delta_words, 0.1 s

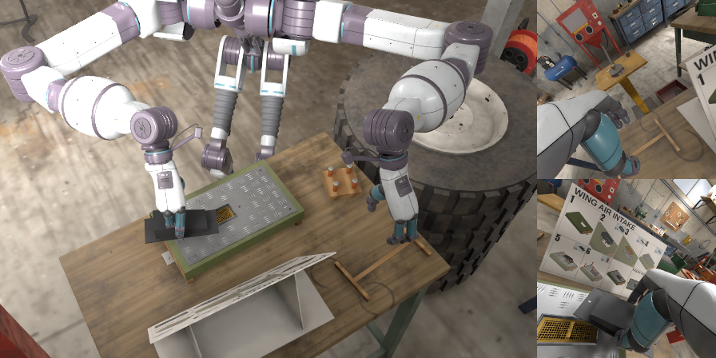R -226 1101 721, -1 100 -3, 16 -3 -99, 32, tips 21 22 153, 22 94 155, 9 56 78. L 271 1049 684, -9 98 15, -52 -17 84, 68, tips 22 -13 153, 33 -102 155, 9 -102 154. Base. Camera 1255, 0 79 61, 100 0 0

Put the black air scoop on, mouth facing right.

R right 27 down 5 away 20 ccw 9 tipright 1 close 15t502527494i504473494m500500501 L down 1 open 1t500500500i500500500m500500500 B500500500
